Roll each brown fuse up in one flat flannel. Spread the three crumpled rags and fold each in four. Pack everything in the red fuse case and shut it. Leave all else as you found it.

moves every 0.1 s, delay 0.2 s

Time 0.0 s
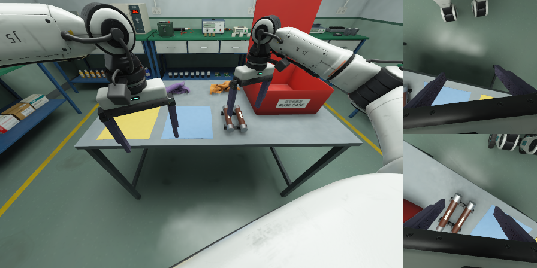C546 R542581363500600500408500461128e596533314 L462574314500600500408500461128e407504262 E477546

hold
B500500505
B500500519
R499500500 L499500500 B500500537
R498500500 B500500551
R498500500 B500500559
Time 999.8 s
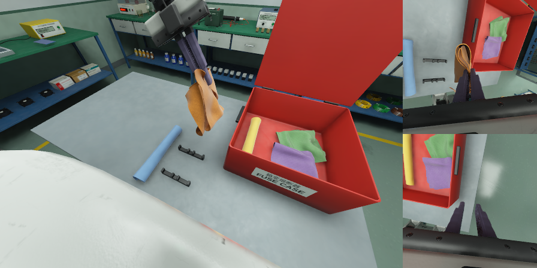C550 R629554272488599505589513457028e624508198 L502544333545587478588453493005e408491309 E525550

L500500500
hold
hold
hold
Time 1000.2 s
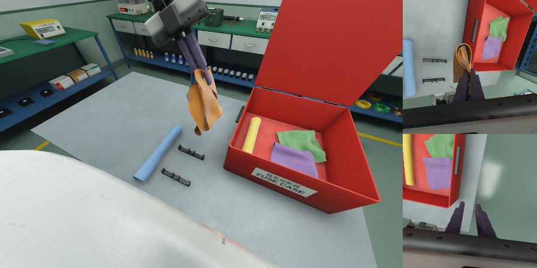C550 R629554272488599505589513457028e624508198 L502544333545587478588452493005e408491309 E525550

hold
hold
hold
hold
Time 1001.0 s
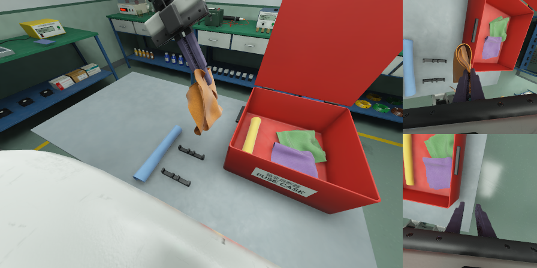C550 R629554272488599505589513457028e624508198 L502544333545587478588452493005e408491309 E525550

L485501498e486508496
L469502495e473513491
L458502493e466516486
L454502493e465519484
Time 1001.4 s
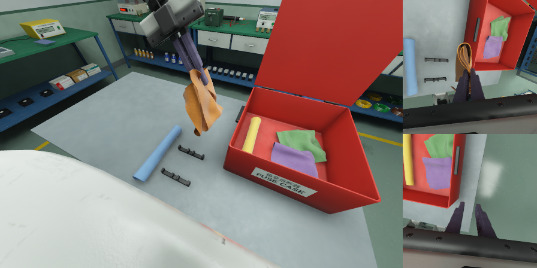C550 R629554272488599505589514457028e624508198 L496545332545586479588452493005e402494307 E525550

L450503493e465524483
L447503493e466527481
R500500500 L447503491e468532480
L449504490
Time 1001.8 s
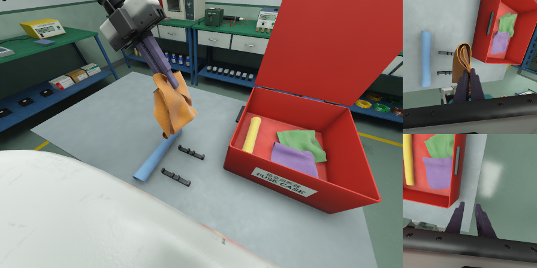C550 R629554272488599506589514457028e624508198 L474546330546586479587452493005e385505299 E525550

L452505488
L457505486
L465506484
L472507483
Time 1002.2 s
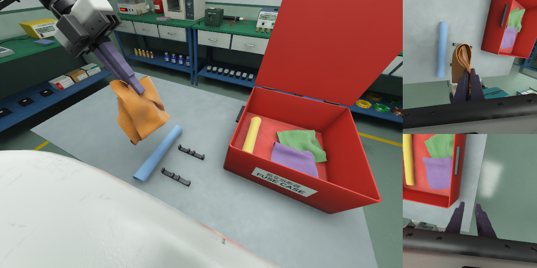C550 R630554272488599506589514457028e624508198 L453547325546586479587452493005e375522290 E525550

L479513480
L484521478
L486528477
L487533478e499542480
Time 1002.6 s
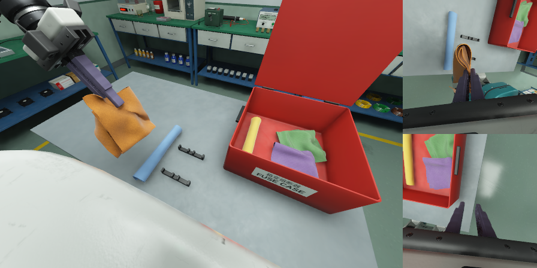C550 R630554272488599506589514457028e624508198 L443554316546586479587452493005e371539285 E525550

L489531481e498531477
L492525485e497519478
L496514492e498507488
L498505498
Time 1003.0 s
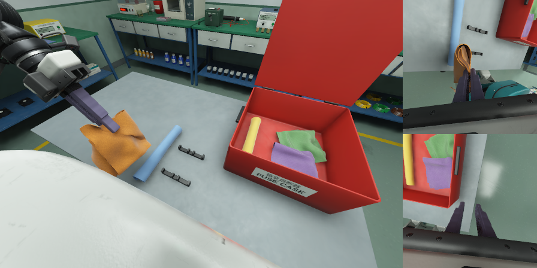C550 R630554272488599506589513457028e624508198 L439567308545586479587452493005e371554276 E525550

hold
hold
hold
hold
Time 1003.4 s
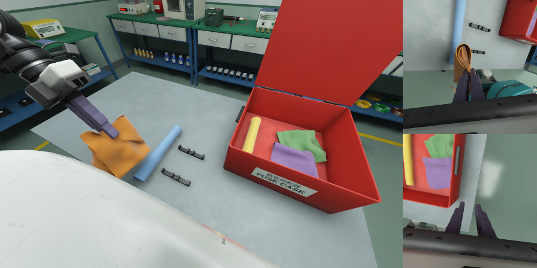C550 R630554272488599505589513457028e624508198 L438568307545587478588453493005e370554274 E525550

hold
hold
hold
hold
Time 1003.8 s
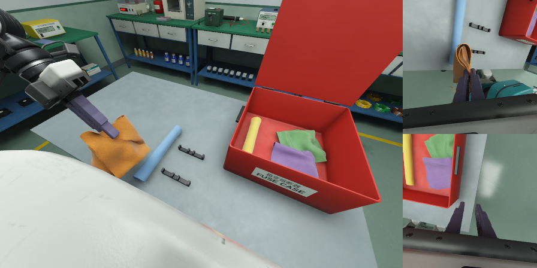C550 R630554272488599505589513457028e624508198 L438568307545587478588453493005e370554274 E525550

hold
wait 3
L505501507504498499500e499498498
L511503515509495498500e497499493
L514504519512494497500e499504493
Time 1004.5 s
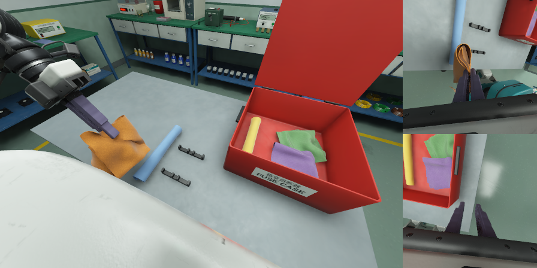C550 R630554272488599505589513457028e624508198 L439568309546587481588452493005e370554274 E525550

L514505521514493496500e501511491
L515505524515492495500
L516505525515492495500
L518505526515492496500
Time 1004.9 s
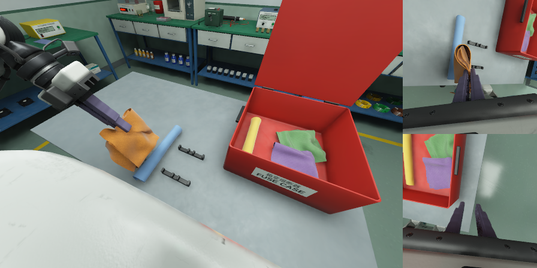C550 R630554272488599505589513457028e624508198 L445570318551586503586449492005e370557271 E525550

L519505527514493496500
L519504526513494497500
L519503526510495498500
L521501525507497499500
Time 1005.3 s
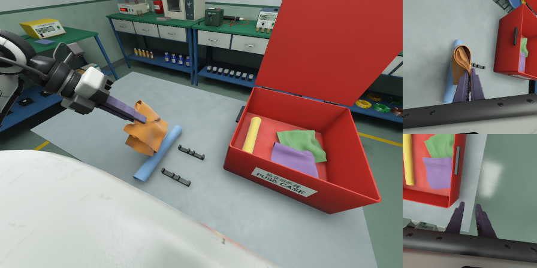C550 R630554272488599505589513457028e624508198 L454573329554580526584446490005e371560269 E525550

L523500525504499500500
L527500524503499501500
L532500523502500502500
L536499522501500502500
